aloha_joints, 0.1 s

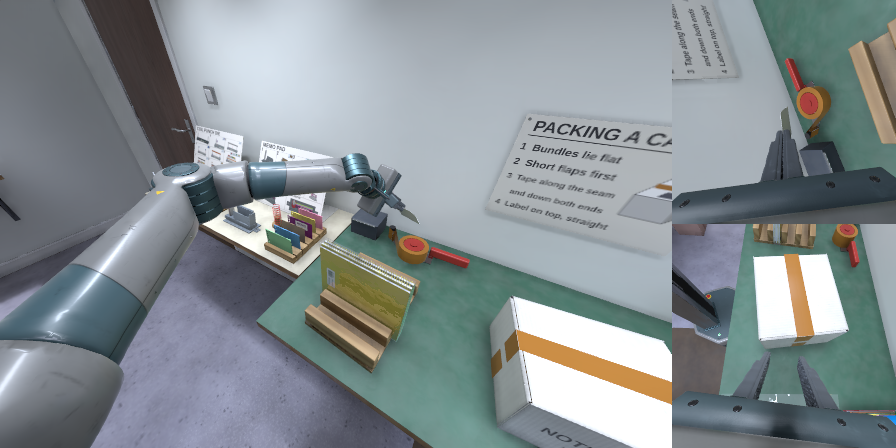R joints 79 117 -77 105 -60 84 -72, 292 -642 227, 21 37 -91, 87 -50 0, 50. L joints 91 19 -91 88 -118 46 -52, 788 -86 243, 57 -52 -64, -47 43 -77, 0. Torso joints 694. Base. Camera 140 11 635, 79 13 -59, 16 -99 0
[1.588, 0.338, -1.593, 1.536, -2.052, 0.796, -0.906, 0.00, 1.375, 2.037, -1.336, 1.826, -1.055, 1.465, -1.259, 0.39, 0.694, 0.000, 0.000, 0.000]

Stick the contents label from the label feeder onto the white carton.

[1.606, 0.313, -1.579, 1.636, -1.988, 0.795, -0.969, 0.00, 1.375, 2.037, -1.337, 1.827, -1.056, 1.464, -1.259, 0.39, 0.695, 0.000, 0.000, 0.000]
